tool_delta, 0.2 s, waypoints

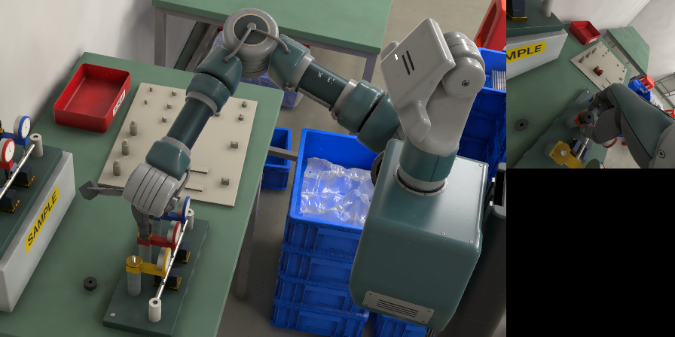R -101 1055 993, 0 100 -1, -3 1 100, 16, tips 15 25 124, 15 70 125, 6 43 73, -10 41 66, -21 39 60. Base. Camera 1183, 6 67 74, 100 -10 0

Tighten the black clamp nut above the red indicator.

R501500500500499401499t500501500i500499500m500500500r500501500l500500499 B500500500
